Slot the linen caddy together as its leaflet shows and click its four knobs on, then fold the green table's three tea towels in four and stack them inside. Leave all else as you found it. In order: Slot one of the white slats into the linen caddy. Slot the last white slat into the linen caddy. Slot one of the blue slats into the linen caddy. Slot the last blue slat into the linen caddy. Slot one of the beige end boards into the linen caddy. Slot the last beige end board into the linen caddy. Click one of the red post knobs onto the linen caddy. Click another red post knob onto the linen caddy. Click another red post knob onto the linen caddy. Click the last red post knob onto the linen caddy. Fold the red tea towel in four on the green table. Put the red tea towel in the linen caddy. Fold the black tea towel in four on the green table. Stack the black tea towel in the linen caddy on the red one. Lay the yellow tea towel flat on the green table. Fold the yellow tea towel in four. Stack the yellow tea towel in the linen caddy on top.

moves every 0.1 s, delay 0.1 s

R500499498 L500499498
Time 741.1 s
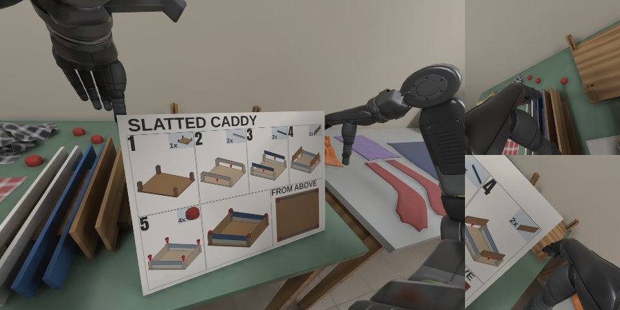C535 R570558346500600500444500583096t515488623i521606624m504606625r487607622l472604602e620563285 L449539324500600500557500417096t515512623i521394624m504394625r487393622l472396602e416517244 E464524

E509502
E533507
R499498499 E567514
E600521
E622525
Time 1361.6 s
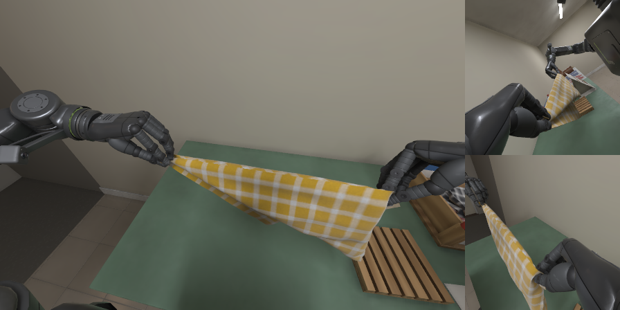C543 R562562289449585485471500596000t515539625i523549625m504548626r487547622l472549609e633550212 L462562311564576494424564507000t515464626i521451625m504450627r487453622l472451609e363554263 E512542

R502499501
R503499500t502517494i498493497m500495497
R504499500t502515495
R504499500t501514496i498494498m500496498
R505500500t501513496
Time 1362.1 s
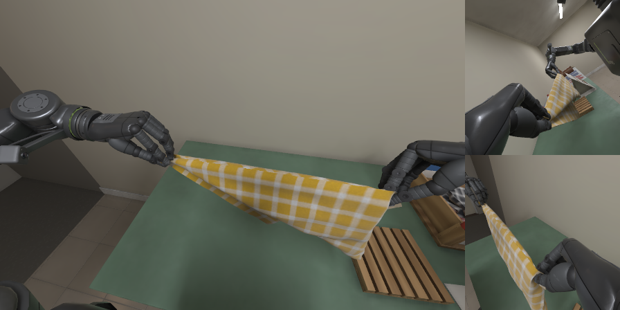C543 R563561288449585485471500596000t514539625i522550625m504548626r487547622l472549609e633550211 L462562311564576494424564507000t515464626i521451625m504450627r487453622l472451609e364554263 E512542

R505500499t501512496
R504499499i499494498
R504499500t502511497
hold
Rt501510497
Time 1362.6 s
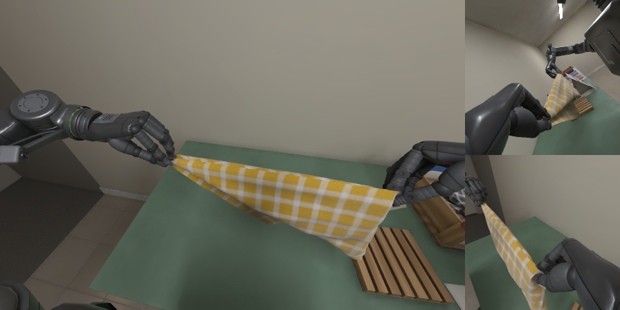C543 R565561288449585485471500596000t514539625i522551626m504549626r487547622l472549609e633551210 L462562311564576494424564507000t515464626i521451625m504450627r487453622l472451609e363554263 E512542

hold
hold
hold
hold
hold
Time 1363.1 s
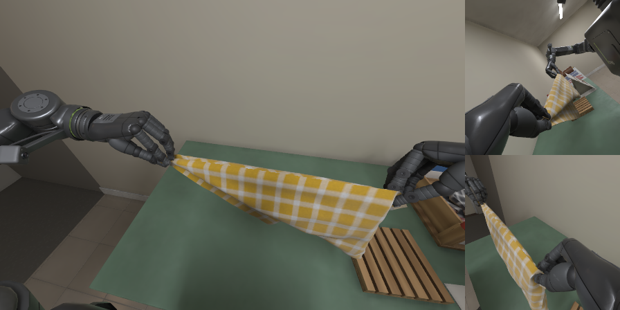C543 R565561288449585485471500596000t514539626i522551626m504549626r487547622l472549609e633551210 L462562311564576494424565507000t515464626i521451625m504450627r487453622l472451609e364554263 E512542

hold
hold
hold
hold
R502499500
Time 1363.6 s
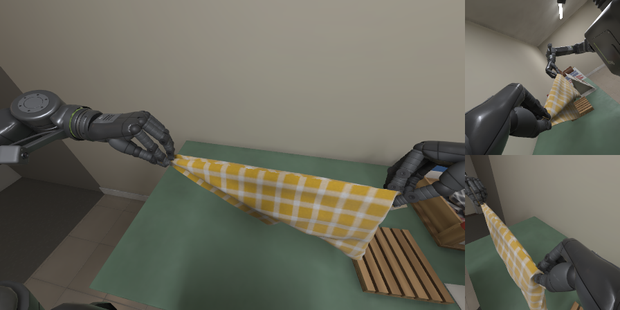C543 R565561288449585485471500596000t514539625i522551626m504549626r487547622l472549609e633551210 L463562311564576494424565507000t515464626i521451625m504450627r487453622l472451609e364554263 E512542

R503499500t501509497i499494498m501496498
hold
Rt501508497i499495498
Rt500508498m500497499
hold
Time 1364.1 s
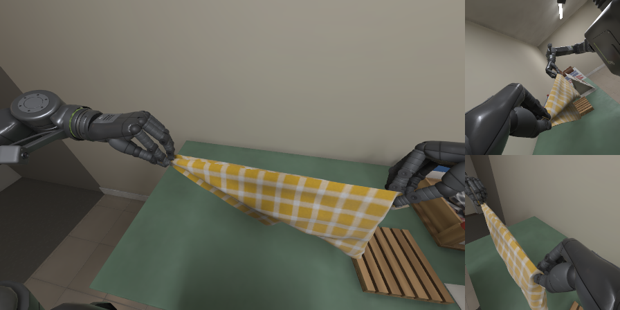C543 R565561288449585485471500596000t515538625i522551626m504548626r487547622l472549609e633551210 L463562311564576494424565507000t515464626i521451625m504450627r487453622l472451609e363554263 E512542

hold
hold
hold
Rt500508498
hold
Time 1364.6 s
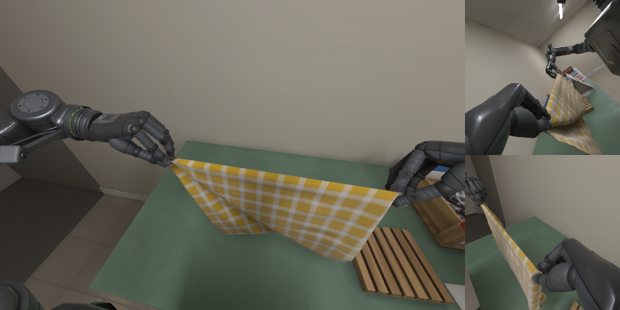C543 R565561288449585485471500596000t515538626i522551626m504548626r487547622l472549609e633551210 L462562311564576494424565507000t515464626i521451625m504450627r487453622l472451609e363554263 E512542

hold
hold
hold
hold
hold
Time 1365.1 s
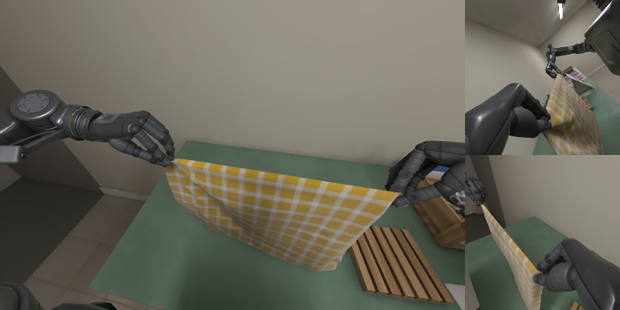C543 R565561288449585485471500596000t515538626i522551626m504548626r487547622l472549609e633551210 L462562311564576494424564507000t515464626i521451625m504450627r487453622l472451609e363554263 E512542

hold
hold
hold
hold
hold
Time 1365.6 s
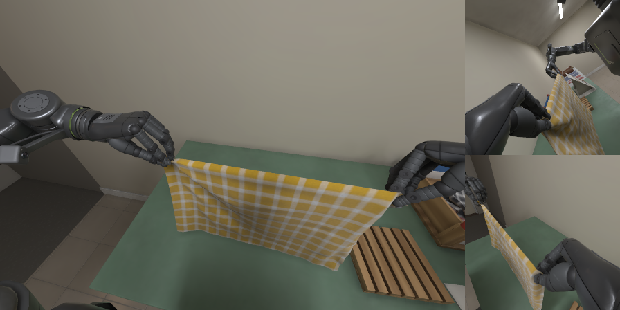C543 R565561288449585485471500596000t515538626i522551626m504548626r487547622l472549609e633551210 L462562311564576494424564507000t515464626i521451625m504450627r487453622l472451609e363554263 E512542

hold
hold
hold
hold
hold
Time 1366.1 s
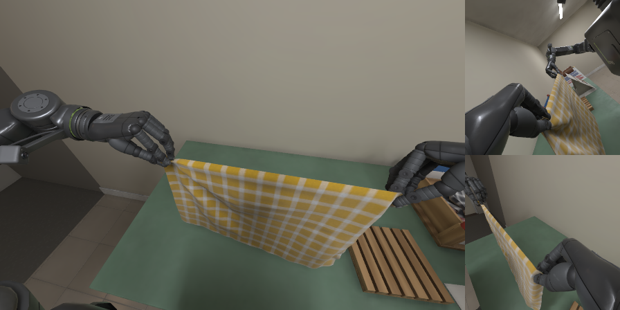C543 R565561288449585485471500596000t515538626i522551626m504548626r487547622l472549609e633551210 L462562311564576494424564507000t515464626i521451625m504450627r487453622l472451609e363554263 E512542

hold
hold
hold
hold
hold
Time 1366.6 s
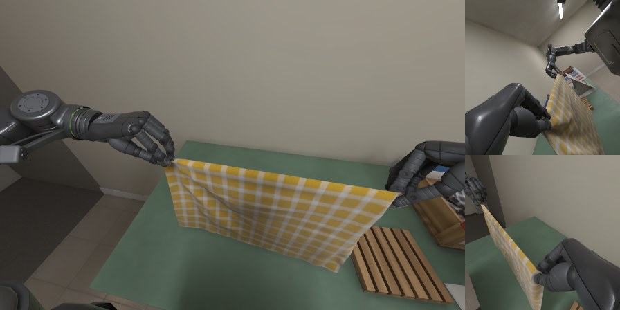C543 R565561288449585485471500596000t515538626i522551626m504548626r487547622l472549609e633551210 L462562311564576494424564507000t515464626i521451625m504450627r487453622l472451609e363554263 E512542

hold
hold
hold
hold
hold
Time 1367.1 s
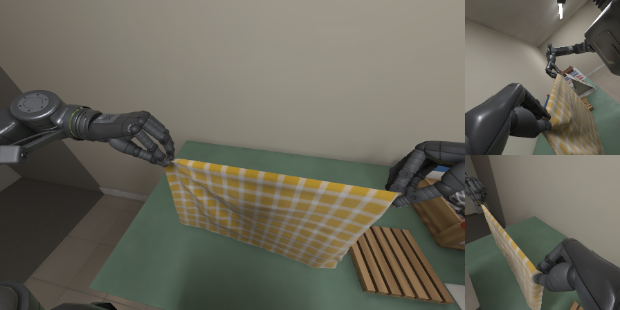C543 R565561288449585485471500596000t515538626i522551626m504548626r487547622l472549609e633551210 L462562311564576494424564507000t515464626i521451625m504450627r487453622l472451609e363554263 E512542

hold
hold
hold
hold
hold
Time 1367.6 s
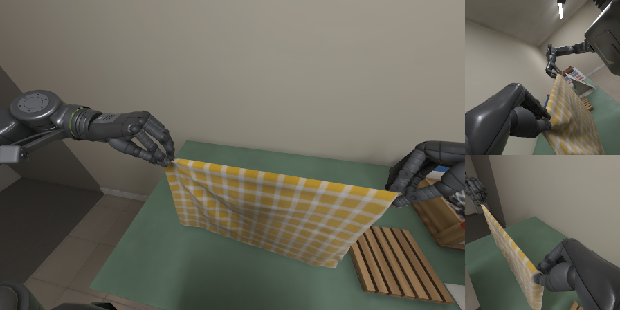C543 R565561288449585485471500596000t515538626i522551626m504548626r487547622l472549609e633551210 L462562311564576494424564507000t515464626i521451625m504450627r487453622l472451609e363554263 E512542

hold
hold
hold
R499502498t500510497i499495498m500497498 L499502498m501508496e498502496
R497505495t501514495i499492497m500496497e500502499 L498504494i499509496e498504492
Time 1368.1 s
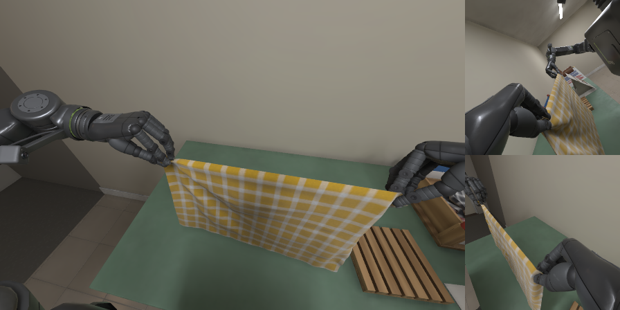C543 R565561288449585485471500596000t515538626i522551626m504548626r487547622l472549609e633551210 L462562311564576494424565507000t515464626i521451625m504450627r487453622l472451609e363554263 E512542

R495508491t501519493i498490496m501494497e499504491 L497507491t502477492e497503488
R494510489t501519493i498490496 L497510489e496502486
R493514489e500505493 L497515488e497503485
R493517490e498508489 L497518489
R495519493e498508489 L498519493
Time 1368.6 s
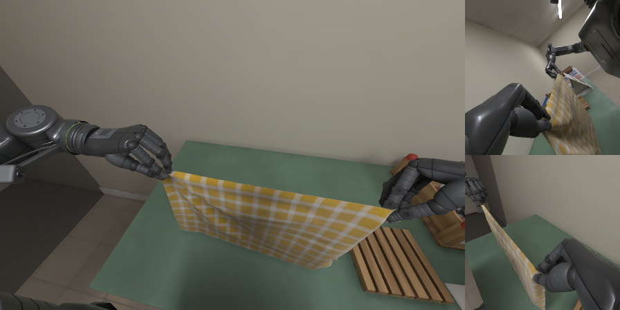C543 R562566284449585485471500596000t515539625i520550625m504548626r487547622l472549609e633554206 L461567307564576494424564506000t515465626i520452625m505450627r487453622l472451609e362555257 E512542

R498522497e498507491 L500522497500499501500t502477492
R500522503e499504495 L501522502500498502500
R501521507e500502499 L502521506m500508496
R502521509e500501502 L502520510500499502500
R503520511e501500503 L502520512500498502500
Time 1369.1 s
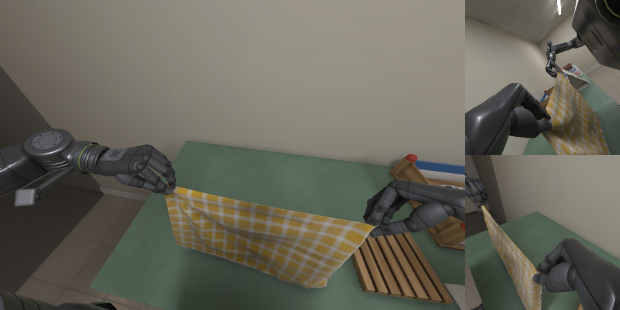C543 R561579283449585484470500596000t515539625i520550625m504548626r487547622l472549609e632557202 L461579306563577495423563505000t515465626i520452625m504450627r487453622l472451609e362556255 E512542

R503519513e501498506 L503519512500498502500
R503519513 L503518512500498502500
R503518514 L503517514500498502500
R504517515500500499500 L504517515500498502500
R504516516 L504516516500498502500
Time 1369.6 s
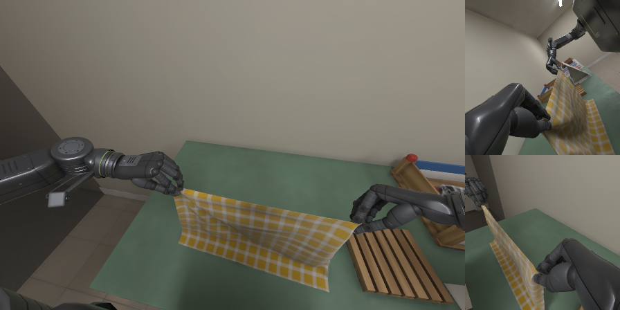C543 R562588288449585484470500595000t515539625i520550625m504548626r487547622l472549609e633556206 L462588311561579497421561503000t514465626i520452625m504450627r487453622l472451609e363556261 E512542

R504515516 L504515517500498502500
R504514517 L504514517
R504514517 L504514517500498502500
R504514517 L504514517500498502500
R504514518501500499500 L504514517501498502500
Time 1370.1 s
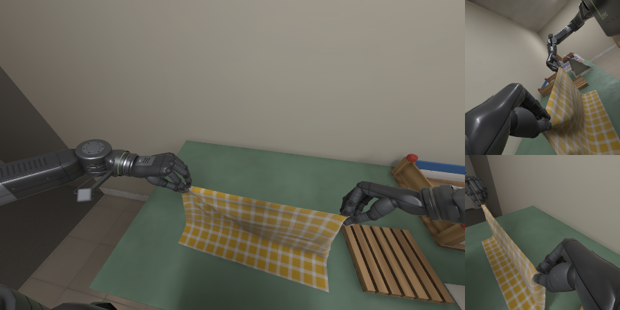C543 R564596297450585484470500595000t515539625i520550625m504548626r487547622l472549609e634553213 L464597320558581499419558500000t514465626i520452625m504450627r487453622l472451609e365558269 E512542

R504514518 L503514517
R504514517e501503516 L503514517500498502500
R504514516 L504514517
R504515516 L504514516500498502500
R504514516 L504514516
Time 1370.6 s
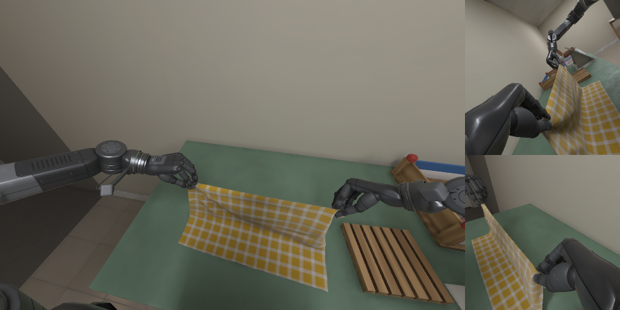C543 R567605307451586484470500595000t515539625i520550625m504548626r487547622l472549609e634554222 L467606330556583501417556498000t514465626i520452625m504450627r487453622l472451609e369560277 E512542

R504515516 L503514516500498501500
R504515516501501499500 L504514516500499501500
R503514516 L504515516500499502500
R503514516 L504514516500498502500e509512513
R504514517 L503514516e507514509
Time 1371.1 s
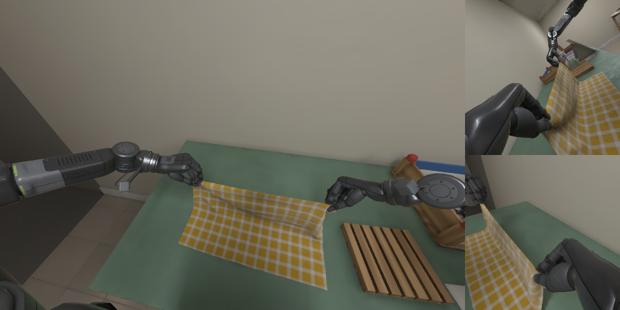C543 R568613315451586485471500596000t515539625i520550625m504548626r487547622l472549609e633555230 L469614338554584501416554496000t514465626i520452625m504450627r487453622l472451609e373563285 E512542

R504514516500500499500 L503514515500498501500e508516509
R504514516 L503514516501498502500e509514510
R504514516 L504514516e510513511
R504514516 L504514516500499502500e510514510
R504514516 L504514515500498502500e510515509
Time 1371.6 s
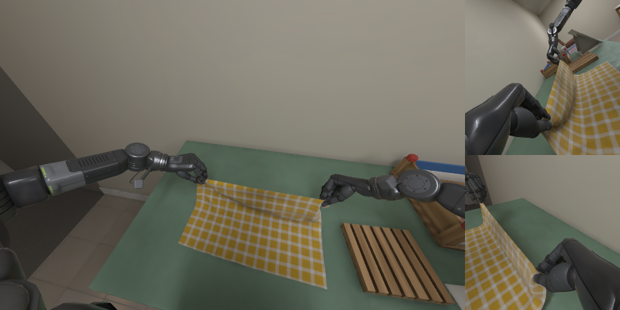C543 R571621324452586485470500596000t515539625i520550625m504548626r487547622l472549609e631557239 L471622347552586503415552494000t514464626i520452625m504450627r487453622l472451609e377570290 E512542

R503514515 L504513515e510514508
R503514515501500499500 L503513516500498501500e511515508
R503514516 L503514516500498502500e512516508
R504515515 L503515515501498502500e512516507
R504514515500500499500 L504514515501498502500
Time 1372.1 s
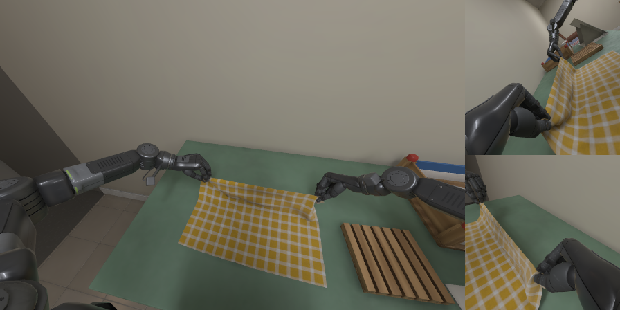C543 R572629333452587485470500595000t515539625i520550625m504548626r487547622l472549609e628561248 L473630356549587504413549491000t514464626i520452625m504450627r487453622l472451609e383578295 E512542

R504513515 L504513515500498502500
R503514515501500499500 L503514515500498502500
R503514516501501499500 L503514515500498502500
R504514515e491507515 L504514515500498502500
R504514515501500499500 L504513516500498502500
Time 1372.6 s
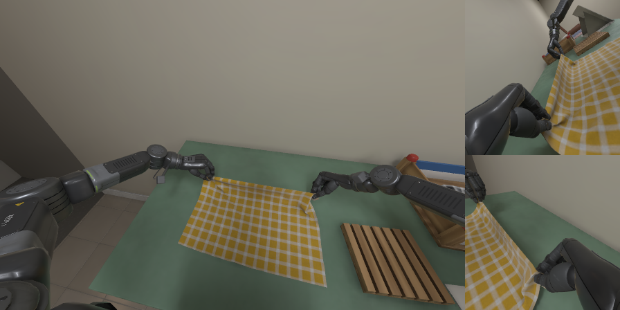C543 R574637342453587486471500596000t515539625i520550625m504548626r487547622l472549609e624567255 L475638364546589505412546488000t514464626i520452625m504450627r487453622l472451609e390584299 E512542

R504513516 L504513516500498502500
R503513517501500498500 L503512516500498502500i500508497
R504512517 L504512516500498502500e519512508
R504511517 L504512517501498502500e521511509
R504512516500500498500 L504512516500498502500
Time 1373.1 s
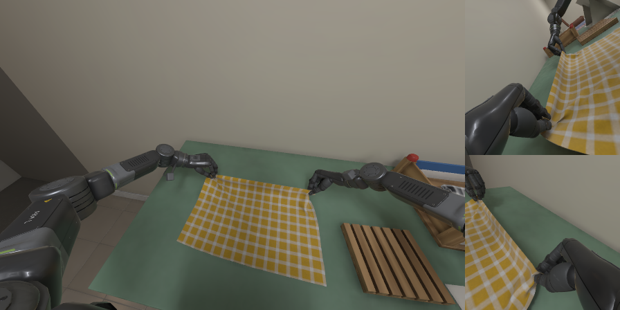C543 R577645351455588486470500595000t515539625i520550625m504548626r487547622l472549609e618572263 L477646373543590506411543485000t515464626i521452625m504450627r487453622l472451609e399589304 E512542

R503510516501500498500 L504509516500498502500
R503509514501500498500 L504508515
R502506511 L502506512501499501500
R501504507 L501504507501499501500
R501501503501501499500 L501501503500499501500
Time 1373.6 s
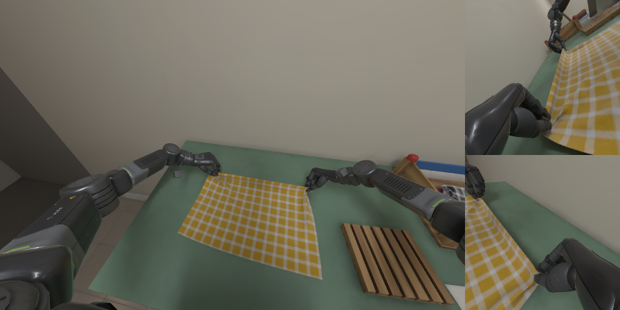C543 R578651358457589487470500595000t515539625i520550625m504548626r487547622l472549609e611578270 L478651381540591507410541483000t515464626i521452625m504450627r487453622l472451609e410592308 E512542

L500499500
hold
R500498499
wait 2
Rm500495497
Rt501512496i500497499m500501499r500505501l499504501 Lt501485495i500502499m500502497r500495500l499495501
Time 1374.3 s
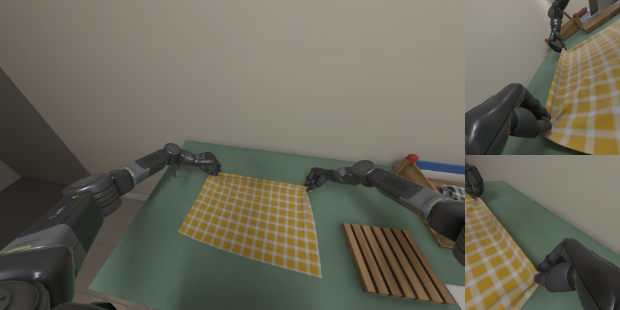C543 R578651359458590488471500596000t515539625i520550625m504548626r487547622l472549609e610578271 L479651382540591507410541482000t515464626i521452625m504450627r487453622l472451609e411592309 E512542

Rt500498498i501508501m500510499r500510500l499511501 Lt500499498i500490501m500489500r500490500l499489501
Rt500488499i500515501m500518500r500521502l500518500 Lt500508498i500485500m500486499r500482500l500482500
Rt500487499i500517500m500517500r500515500 Lt500511498i499483500m501487499r500488500
Ri500514498r500510499l501508499 Li500486499m501491498r501491500l501492500
Rt500495500i500506499l501505500 Lt500505500i500494500m500495499r501495500l501495500
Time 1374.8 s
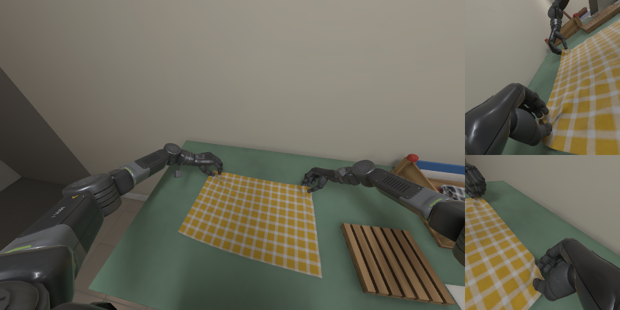C543 R579651359458590488471500596021t515529624i521564626m504566625r487566623l472566609e610578271 L479651382540591507410540482020t515471624i521436626m504436626r487437622l472433609e411592309 E512542

Rt500499500m500501500
hold
hold
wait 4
R502493500500499499500t500499500i500501500m500501500r500501500l500501500 L499496499r500499500
R503487500500498498500t500498500i500502500m500502500r500503500l500503500 L497492500500501501500t500501500i500499500m500499500r500498500l500499500
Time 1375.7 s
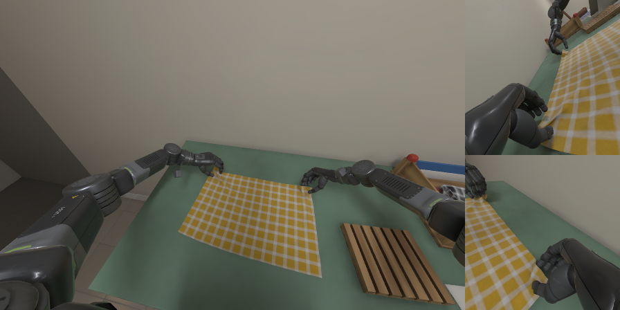C543 R579651359458590487471500596026t515526624i521567626m504568625r487567621l472570610e610578271 L479651382540591507410541482027t515474624i521432625m504432625r488432622l473430609e411592309 E512542

R505479500501496497500t500497500i500503500m500503500 L496486500500501503500
R504474498502495496500 L496482500499501504500t500503500i500497500m500497500r500497500l500497500
R499470494503492495500t500497500i500503500m500503500r500503500l500503500 L496479500499501504500
R493471489503489494500l500502500e509477495 L497477500499502505500t500503500i500497500m500497500r500498500l500497500
R485475483503488494500t500497500i500502500m500502500r500503500l500503500 L502477498499504506500t500502500r500498500e500480509
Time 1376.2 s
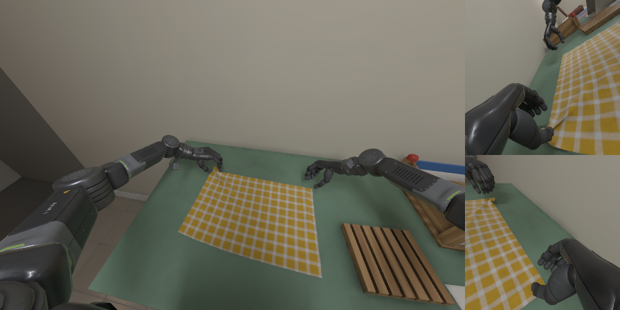C543 R580639358466593487461499592034t515523624i521571626m504571625r487571621l472574610e613572270 L476644382535594506408535484032t515477624i521430625m504430625r488429622l473427609e408587310 E512542

R480479478503489495500i500502500m500502500 L506479497499505507500t500503500i500498500m500498500r500498500l500498500
R478484475503490496500r501502500 L511482495500506506500t500502500l500498500
R477487474502491497500t501498500i500502500m500502500l500501500 L517486493500506505500t500502500i500498500m500498500r500498500l500498500
R475489474502492497500 L520489491500505504500
R475490474502493497500r500501500l500502500 L520491491499505504500t500502500i500498500m500498500r500498500l500498500
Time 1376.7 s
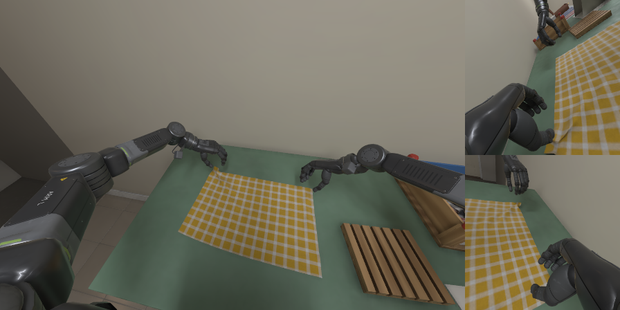C543 R569630347477596486445499583039t515520624i521574626m504574625r488574621l472576610e619562265 L482635380525597502403525492038t515480624i521427625m504427625r488426622l472424609e409579314 E512542

R474492474502493497500t500499500e504487495 L520491491500504504500
R474493474502492497500t500498500i500501500m500501500r500502500e502487498 L520492491500504504500t500502500
R473494474502492497500e502488499 L520493491500504503500i500499500m500499500r500499500
R473495475502492497500i500501500m500501500l500501500 L520495491500504503500t500502500i500498500m500498500r500498500l500499500
R472496476502491497500 L521495491500505503500
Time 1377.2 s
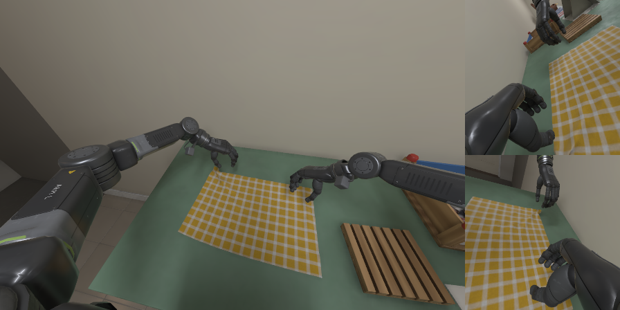C543 R556627334484598488434499575043t515518624i521575626m504576626r488576621l472578610e621555262 L492632376518598500402518500042t515482624i521425625m504425625r488424622l472423609e414575317 E512542

R471499477502490497500 L521497491500505504500i500499500l500499500
R470500478503489498500 L522499491500504504500e517494507
R470501478503489498500 L521500491500504504500e517494506
R470504479503490498500 L521501491500504503500e517496505
R468506480503490498500e489495515 L521503491501504503500
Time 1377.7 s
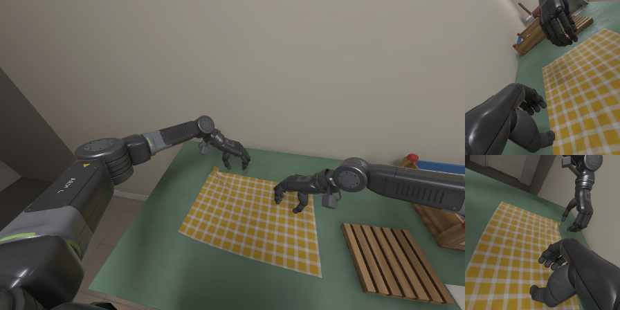C543 R541627323491599490421499561043t515518624i521576626m504576626r488576621l472579610e619552264 L503631371511599499401511508045t515483624i521424625m504423625r488423622l472422609e422573320 E512542

R469508481503490498500e488497516 L520505492501503503500
R469508482504490498500e485498518 L520506492500503503500
R469510483503490499500 L519507492500504503500
R469511483503490499500 L519509492501504503500
R470513484503491498500 L518510493501503503500
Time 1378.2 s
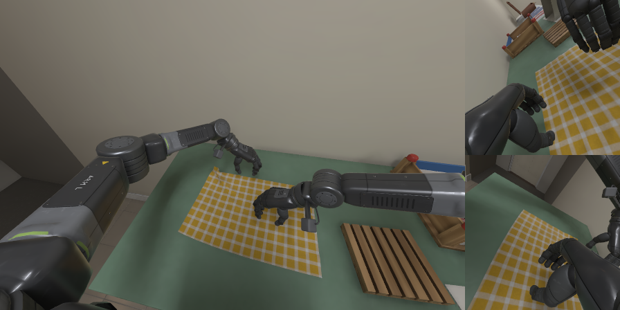C543 R526632315496600494412499547043t515518624i521576626m504576626r488577621l472579610e612551273 L513634368506600499401506514045t515483624i521424625m504423625r488423622l472422609e432573322 E512542

R470514485503491498500 L518510492501503503500
R471514487503491499500 L517510493500503503500
R475513489502493499500 L514509494500503502500
R481510492502495499500 L511507495
R487507494502496499500 L508505496501501501500
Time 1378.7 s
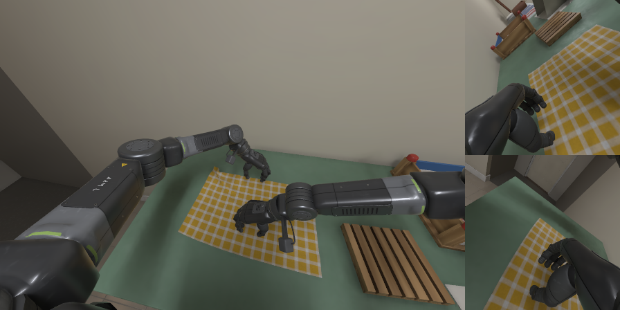C543 R510640308500600499405500532043t515518624i521576626m504576626r488577621l472579610e602557282 L522641364501600499402501520045t515483624i521424625m504423625r488423622l472422609e442575322 E512542

R493503496
hold
hold
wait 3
R501500499
hold
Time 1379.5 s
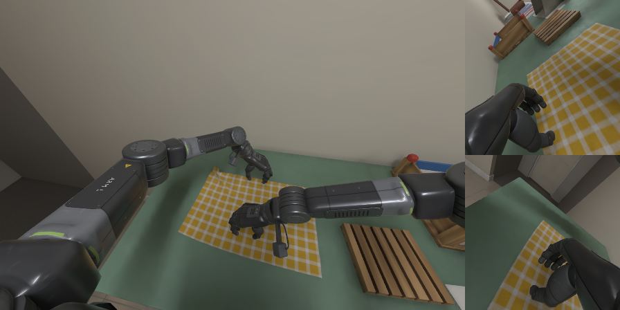C543 R508641307500600500404500529043t515518624i521576626m504576626r488577621l472579610e600559284 L524642364500600500402500520045t515483624i521424625m504423625r488423622l472422609e445576322 E512542

hold
hold
R500511500e495504503 L501511499500501500500
R500524500e495512503 L502524499
R501530500e494520502 L503530499500501500500
R501527500e497519500 L502525500
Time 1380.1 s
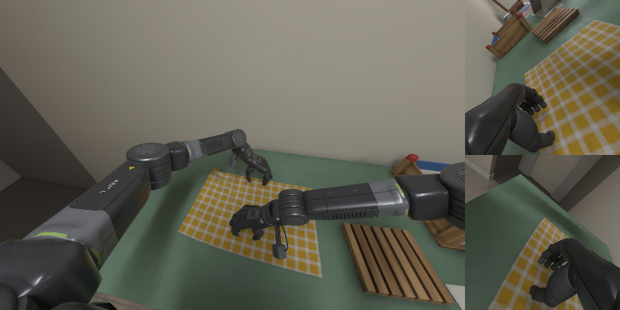C543 R508646307500600500404500530043t515518624i521576626m504576626r488577621l472579610e599561285 L524647364500600499402500521045t515483624i521424625m504423625r488423622l472422609e447579321 E512542

R501517499e497513500 L501516499500501500500
Re499504500
hold
hold
hold
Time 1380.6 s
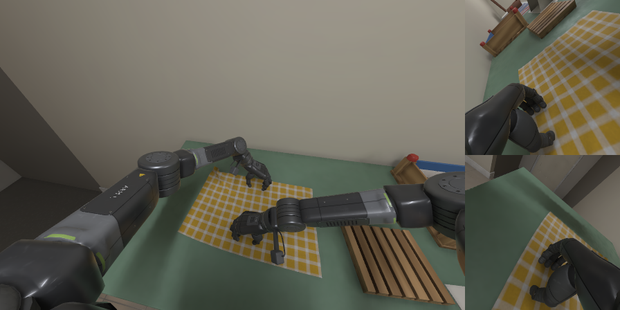C543 R509654307500600500404500529043t515518624i521576626m504576626r488577621l472579610e598567285 L525654364500600499403500523045t515483624i521424625m504423625r488423622l472422609e451583320 E512542

L500499499
hold
L500499499
R499500499 L500500499
R499502499 L499501499
R499504499 L499503499
R500504499 L500503499
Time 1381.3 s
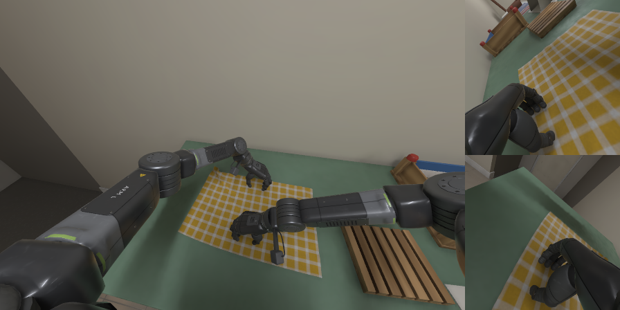C543 R509654307500600500404500530043t515518624i521576626m504576626r488577621l472579610e598567285 L525655364500600499403500522045t515483624i521424625m504423625r488423622l472422609e452583319 E512542

R500504499 L500503498
R500504499 L499504498
R500505499i500501500m500501500
hold
R501504499i500502500 Lt501499500
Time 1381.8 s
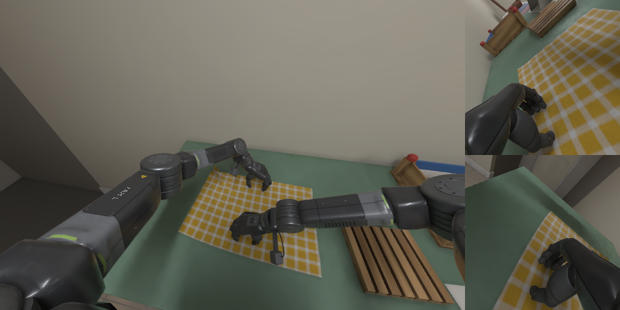C543 R508656308500600501404499529043t515517624i521575625m504575625r488577621l472579610e597569286 L525656365500600500403500522044t514483624i521425625m504424625r488423622l472422609e453584320 E512542

Rm500502500
Ri500502500 L499504499m501500501
Ri501503500
Lt501499501i500498501
Rt500501501 Lt501499501
hold
Rt500505500i500496500m500496500r500495500l500497500 Lt501495500i500505500m500505500r500506500l500504500
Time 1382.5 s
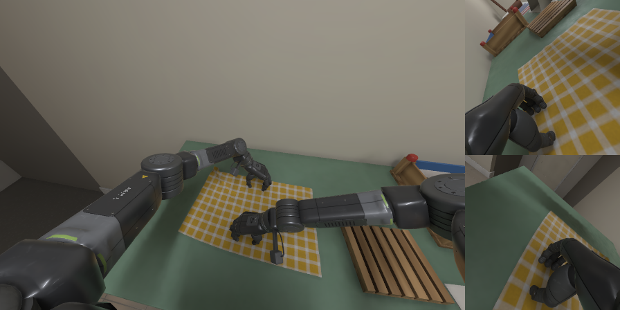C543 R509656308500600500404500529044t515517624i521576625m504576625r488577621l472579610e597568286 L525656365500600500403501522044t515483624i521425626m504424625r488423622l472422609e453584320 E512542

R500503499 L498504498t500494500i500507500
Rm500496500l500497500 Lm500505500
Rt500505500i500496500m500496500r500495500l500496500 L498503499t500494500i500507500m500505500r500506500l500504500
Ri500496500m500496500 Lt500494500i500507500m500505500r500506500l500504500
Rt500505500m500496500r500495500l500496500 Lt500494500i500507500m500505500r500506500l500505500
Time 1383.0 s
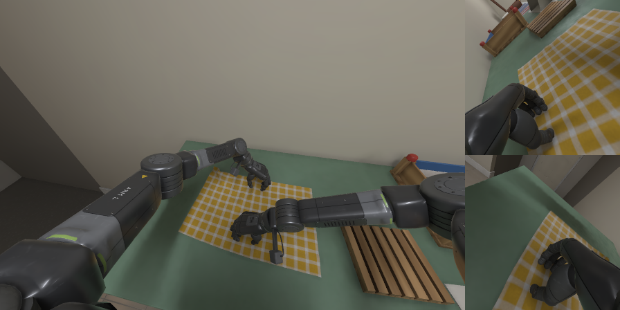C543 R509656308500600500404500529038t515520624i521573625m504572625r488571621l472575610e597568286 L525656365500600499403500522034t515479625i521430626m504430626r488430622l472426609e453584320 E512542

Rt500505500i500496500m500496500r500495500l500496500 L497504499t500493499i500508499m500505499r500506500l500505500
R500503498t500506499i500496500m500496500r500495500l500495500 Lt501493499i500508499m500505500r500506500l500505500
Ri500496500m500496500r500495500l500494500 Lt501494499i500507499m500505500r500506500l500506500
Rt500506500i500496500m500496500r500495500l501494500 Lt501495500i500506500m500504500r500506500l500506500
Ri500496500m500496500r500495500l501494500 L498503499t500496500i500505500m499505500r500506500l500506500
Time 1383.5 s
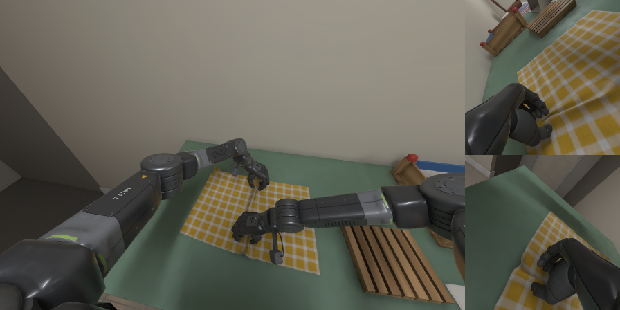C543 R509656308500600500404500529027t515524624i521567625m504565625r488562621l472567610e597568286 L525656364500600499403500522015t515470624i521441625m505439625r488440622l472435610e453584319 E512542

Rt500504500i500496500m500496500r500495500l500494500 Lt500496500i500505500m499505500r500506500l501506500
Rt500506500i500496500m500496500r500495500l500494500 Lt500495500i500505500m500505500r500506499l501506500
Rt500506500i500496500m500496500r500495500l500494500 Lt500495500i500505500m500505500r500506499l500506500
Rt500506500i500496500m500496500r500495500l500494499 Lt500494500i500506499m500505500r500506500l500506500
R500504499t500506500i500495500m500496500r500495500l500494499 L497504499t500493499i500504499m500505500l500506500
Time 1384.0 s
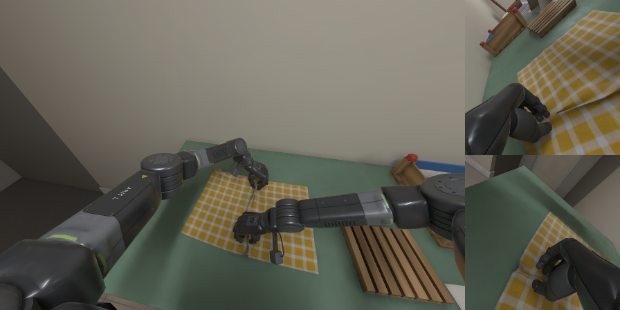C543 R509656308500600500404500529017t515529625i521562625m504559625r488555622l472557610e597568286 L525656365500600499403500522005t515467625i521447626m504446625r488450621l472444610e453584320 E512542

Rt500507500i500495500m500495500r500495500l500494500 Lt500497499i500502499m500505500l500506499
R500503499t500506500i500495500m500495500r500495500l500495500 Lm500505500
Rt500507500i500494500m500495500 L498504499t501484495i499509497m500503498
Rt500508499i500494500m500495500 Lt503470488i498516493m501505496
Rt500503499i500494499m500495500 Lt505461481i497521490m501507495
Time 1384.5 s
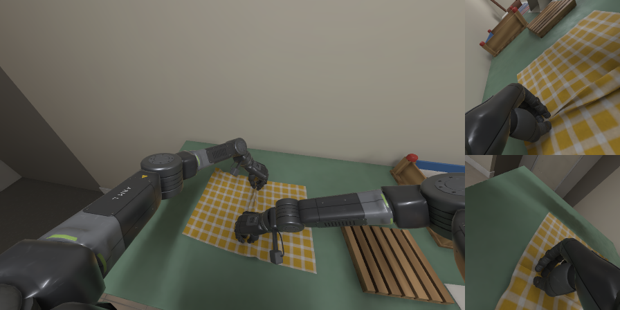C543 R509655308500600500404500529004t515534625i521555626m504553626r488548622l472550609e597568286 L525656365500600500403500522000t515464625i521449626m504451625r488453622l472451609e453584320 E512542

Ri500493499m500494500 Lm501508495
Rt501510497i499495498m500498498
Rt502524492i498489496m501495497 Li497521490m501509495
Rt504537484i498484492m501493495
Rt505541480i498480490m501490494 L498503499
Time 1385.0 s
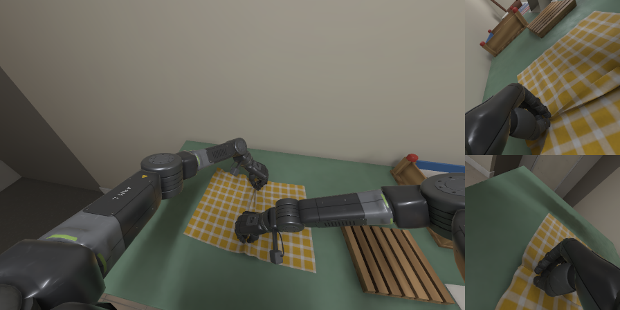C543 R509655308500600501404500529001t515535625i521552626m504551626r488547622l472549609e597568286 L525655365500600499403500522000t515461624i522449626m504450625r488453622l472451609e453584320 E512542

hold
Lt506465481
hold
L498504499
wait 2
R500500497t504535482i498481491 L497500499t505468484i498520491m501508496
R500496497t503530486i498483493m500491496 L498496499t504472487i498518492m501507496
